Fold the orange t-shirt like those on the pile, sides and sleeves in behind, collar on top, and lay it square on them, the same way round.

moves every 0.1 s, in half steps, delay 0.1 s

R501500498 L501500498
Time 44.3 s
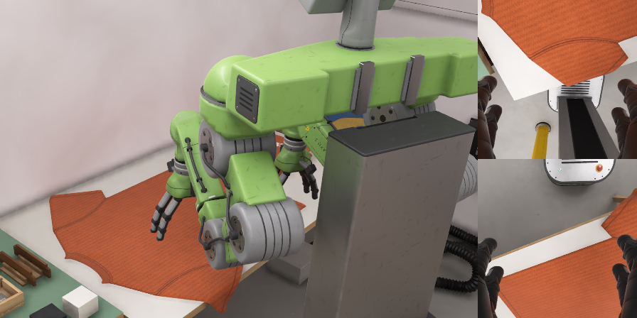C526 R546692595500600500414500449126t518426647i518574647m482574647r482426647e592657540 L480692556500600500586500551126t518574647i518426647m482426647r482574647e507657489

B502497503
B507489510
B514479520
B521469530
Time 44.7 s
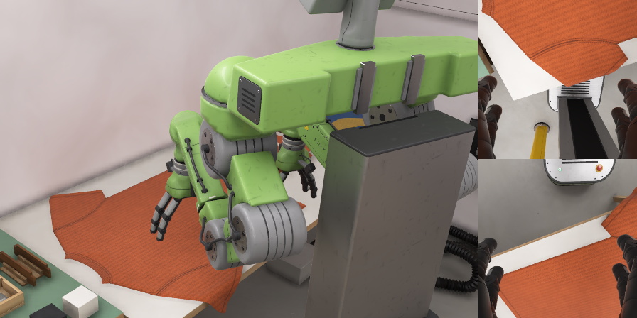C526 R545692597500600501415500447126t518426647i518574647m482574647r482426647e593657542 L480692556500600501585499552126t518574647i518426647m482426647r482574647e508657490

B527461537
B532454543
B535451547
B537449549
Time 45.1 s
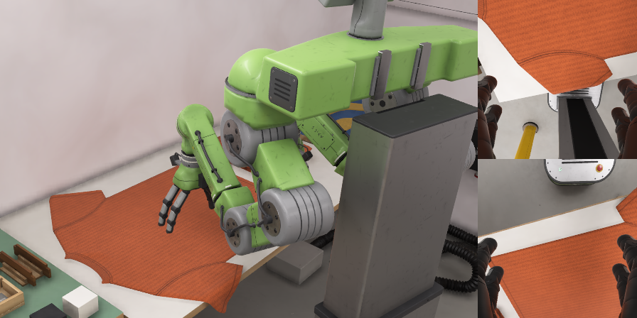C526 R543692615500600500422500438126t518426647i518574647m482574647r482426647e596657564 L484692567500600500578500562126t518574647i518426647m482426647r482574647e518657503

L496500498 B537450549
B534452547
B530457543
B526464536
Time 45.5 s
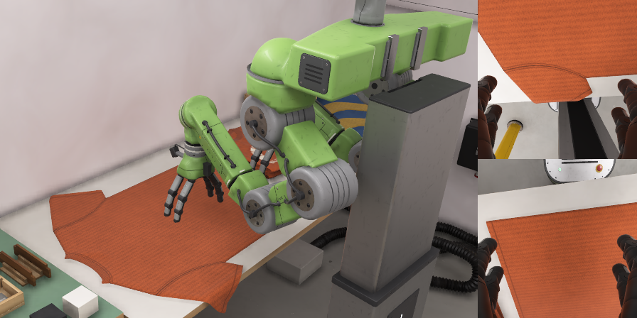C526 R536692637500600500432500427126t518426647i518574647m482574647r482426647e596657594 L484692581500600500568500573126t518574647i518426647m482426647r482574647e528657522

R501496494 B520472527
B513481518
B505491509
hold
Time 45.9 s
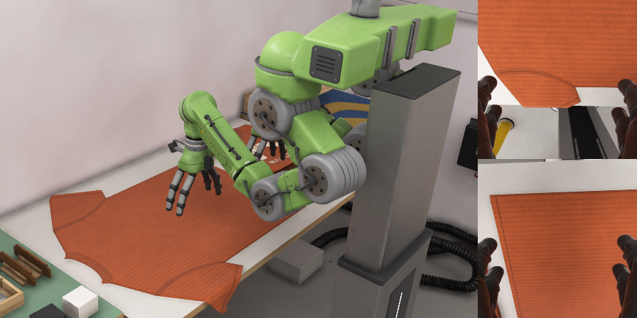C526 R531692648500600499437499422126t518426647i518574647m482574647r482426647e594657611 L484692588500600500563500578126t518574647i518426647m482426647r482574647e532657533

hold
hold
hold
hold
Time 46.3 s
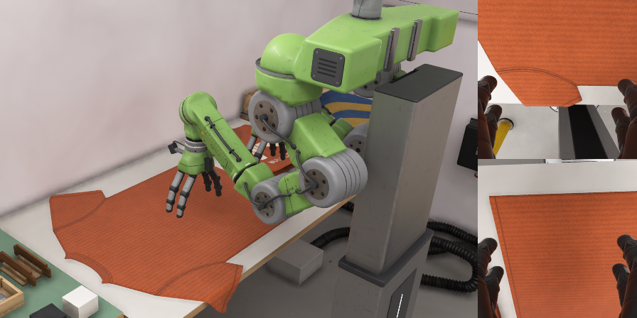C526 R531692646500600500437500422126t518426647i518574647m482574647r482426647e594657611 L484692586500600501563500578126t518574647i518426647m482426647r482574647e533657533

hold
hold
hold
hold
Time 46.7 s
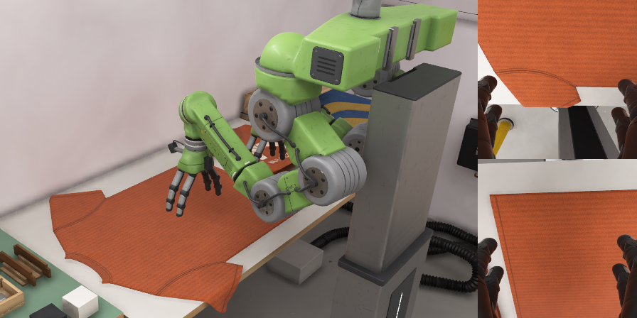C526 R531692647500600500437500422126t518426647i518574647m482574647r482426647e594657612 L484692587500600500563500578126t518574647i518426647m482426647r482574647e532657534

R508496512
R508496517
R504498506501502503500
hold
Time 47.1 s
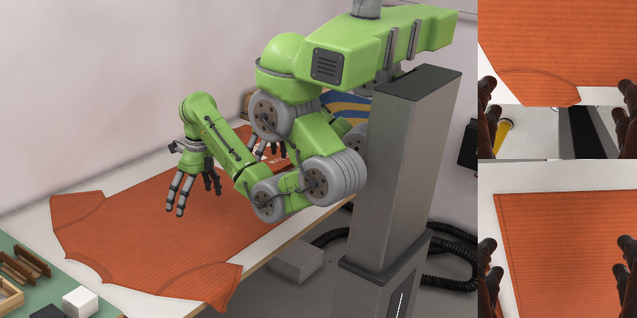C526 R532692649500600500437500422126t518426647i518574647m482574647r482426647e594657612 L484692586500600500563500578126t518574647i518426647m482426647r482574647e532657534

R501500498500500500500
hold
hold
hold
hold
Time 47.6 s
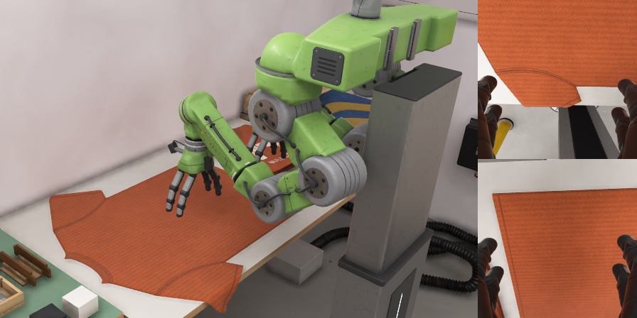C526 R532692649499600500437500422126t518426647i518574647m482574647r482426647e594657612 L484692586500600500563500578126t518574647i518426647m482426647r482574647e532657534

R496498520503500499500
R488498543503502497500
R482496566505502498500
R480494581507502499500
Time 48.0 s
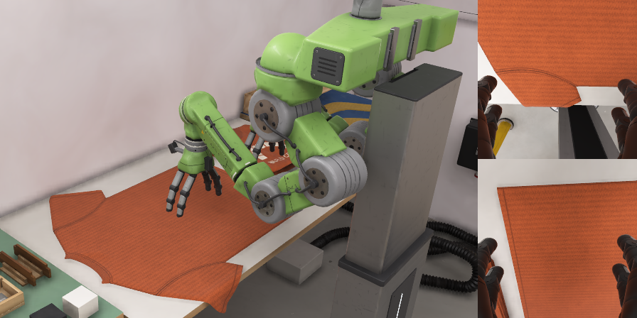C526 R530691655501600502436502423126t518426647i518574647m482574647r482426647e591657614 L484692586500600500563500578126t518574647i518426647m482426647r482574647e532657534

R483492589510504498500
R491490590510504498500
R499488585510504498500
R506486579510504498500
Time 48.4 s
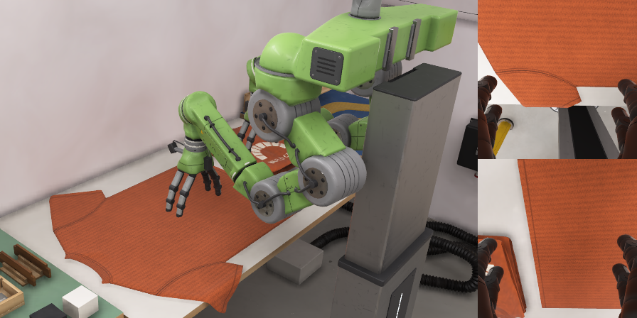C526 R527690675503600507435507425126t518426647i518574647m482574647r482426647e581656622 L484692587500600500563500578126t518574647i518426647m482426647r482574647e532657534

R517484575511504496500
R524482574511502496500
R530480575509502495500
R538478576509504495500
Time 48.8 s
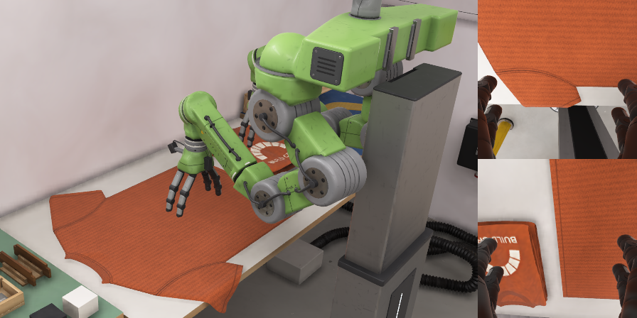C526 R531687692506599513433514427126t518426647i518574647m482574647r482426647e576654630 L484692587500600500563500578126t518574647i518426647m482426647r482574647e533657534

R547474576511504496500
R553472574511502496500
R559470570509502495500
R562470563509504495500
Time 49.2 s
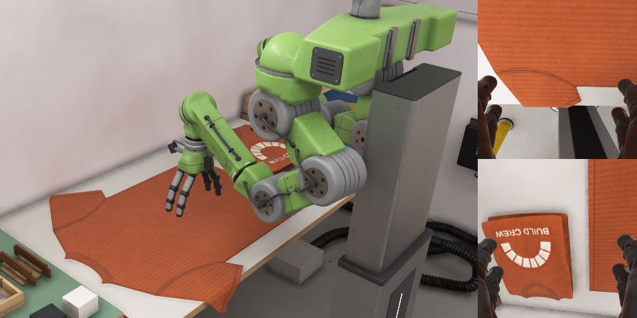C526 R542681709510598518432520429126t518426647i518574647m482574647r482426647e575651637 L484692587500600500563500578126t518574647i518426647m482426647r482574647e533657534

R555474548508504497500
R540480533506502496500
R521488516
R507494503
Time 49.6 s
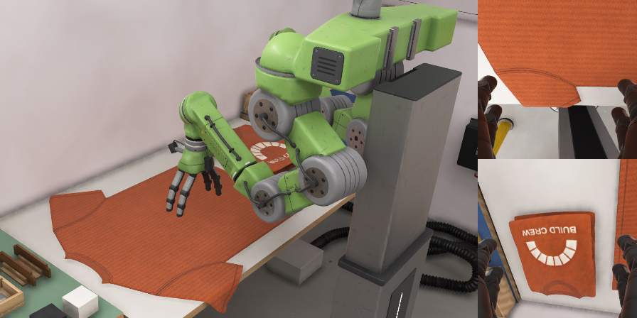C526 R552677719513597522431525432126t518426647i518574647m482574647r482426647e577649643 L484692587500600500563500578126t518574647i518426647m482426647r482574647e533657534

hold
hold
hold
hold
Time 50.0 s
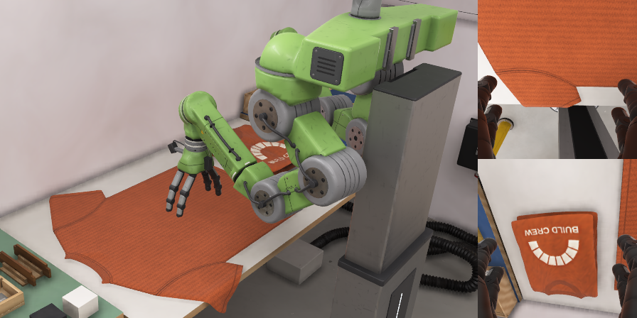C526 R553676719513596523431525432126t518426647i518574647m482574647r482426647e577648643 L484692587500600500563500578126t518574647i518426647m482426647r482574647e533657534

R502498496
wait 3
R500498496500498500500
R499506493498492499500
R499522487495482498500
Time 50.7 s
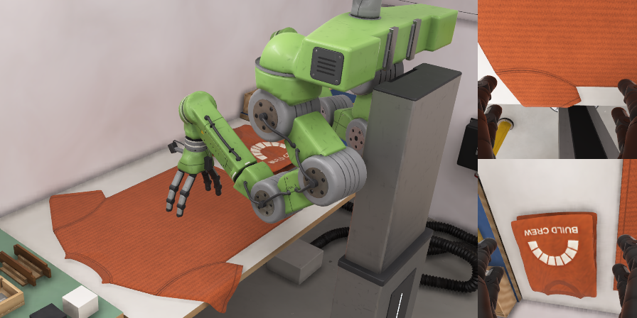C526 R552676718513597523432525431126t518426647i518574647m482574647r482426647e577648643 L484692587500600500563500578126t518574647i518426647m482426647r482574647e533657534

R498540479493470497500e505534489
R497554468489456495500e507550484
R497564457487446494500e511556476
R501574448485438494500e517560466
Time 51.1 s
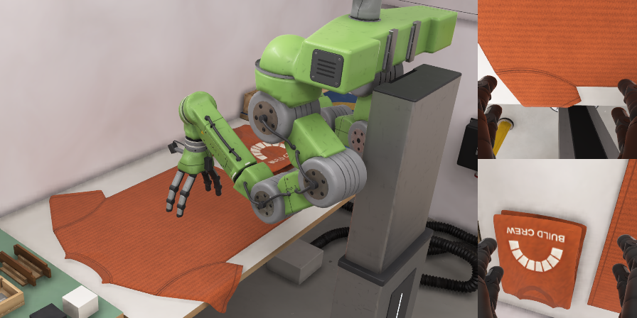C526 R552686713510598519454522414126t518426647i518574647m482574647r482426647e578655640 L484692587500600500563500578126t518574647i518426647m482426647r482574647e532658534

R505580434484430493500e522566455
R510580423483424495500e528566447
R514576414484422497500e534562438
R519570408486422498500e536554433
